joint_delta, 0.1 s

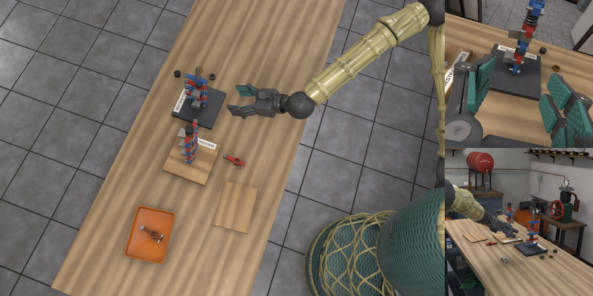R joints 139 42 40 120 -135 -51 -80, 824 -213 146, 87 -2 -50, -3 -100 0, 69. Torso joints 482. Camera 689 436 1364, 9 -36 -93, -94 -35 4

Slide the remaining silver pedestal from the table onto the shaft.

R508550476548459490505500
